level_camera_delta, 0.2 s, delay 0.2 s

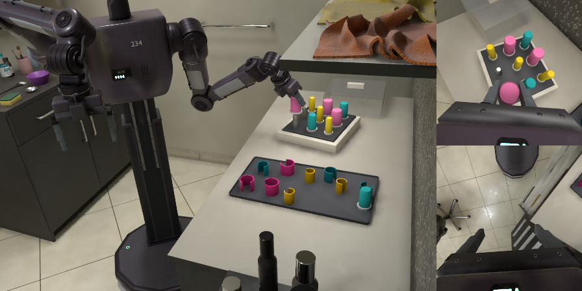R -363 452 875, 0 100 0, 97 0 25, 110. L 248 629 1402, 50 83 25, 46 0 -89, 39. Base. Camera 780, -4 49 87, 100 9 0

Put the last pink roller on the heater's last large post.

R500500500500500500500 L500548502500500500494
